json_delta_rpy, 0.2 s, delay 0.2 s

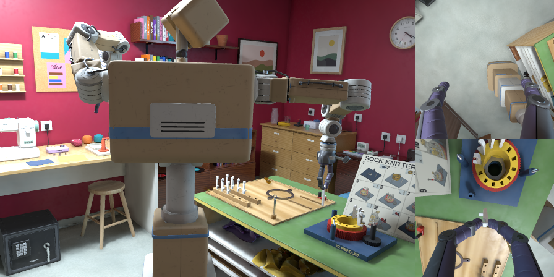R 130 -581 949, 0 0 -100, -61 79 0, 7, tips 0 -12 146, 0 12 146. L 453 279 1206, 0 0 -100, 0 -100 0, 126, tips 0 75 146, 0 -74 147. Base. Camera -1109 48 1380, 97 -12 -19, -12 -99 2

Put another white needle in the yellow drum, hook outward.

{"right": {"position": {"x": -22.6, "y": -24.0, "z": -5.2}, "rotation": {"roll": -0.1, "pitch": 0.3, "yaw": 7.9}, "grip": 0.00}}
